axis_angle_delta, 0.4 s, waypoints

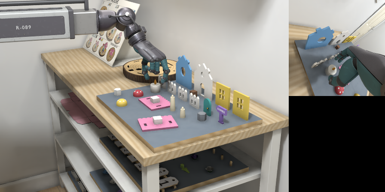R 647 -192 68, 1 -1 -100, 48 -88 1, 55, tips 15 13 122, 24 82 123, 6 82 123, -8 31 78, -18 32 71. Base. Camera 16 -1348 505, 42 83 -36, 89 -46 -3

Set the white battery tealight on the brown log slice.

position: -0.1 -0.1 -0.8; rotation: 0.61 0.48 -0.63 0.7; gripper: 5.2; thumb: 0.0 0.2 0.0; index: 0.0 0.0 0.0; middle: 0.0 -0.3 0.0; ring: 0.0 -0.1 -0.1; little: 0.1 0.1 0.0
